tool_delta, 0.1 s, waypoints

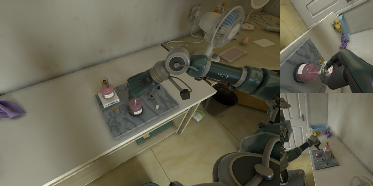R -18 421 329, -25 90 35, -85 -3 -52, 5, tips 15 35 124, 16 63 125, 6 45 62, -11 43 56, -22 42 51. Camera 541, 0 77 64, 100 0 0

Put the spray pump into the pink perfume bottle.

R507500514500500500495t501513496i502487496m500500500r500499500l500500500
